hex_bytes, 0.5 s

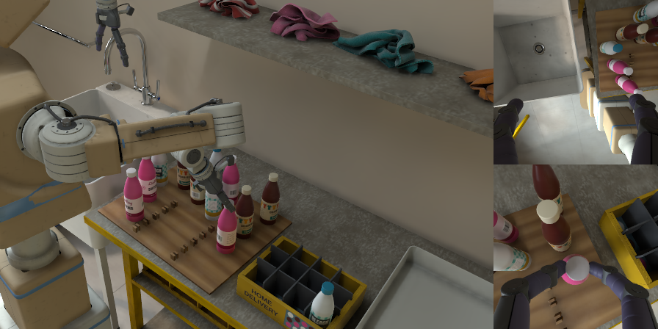R 9 860 1018, 47 86 22, 42 0 -91, 22, tips 0 -18 145, 0 21 146. L -378 598 1387, 0 100 0, 72 0 -70, 126, tips 0 75 146, 0 -74 147. Base. Camera 1051, 4 58 81, 100 -7 0

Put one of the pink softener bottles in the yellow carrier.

8B381D6F2800800800F2180081B7F48007C07D0800800800800800800000800800800800800800800800800
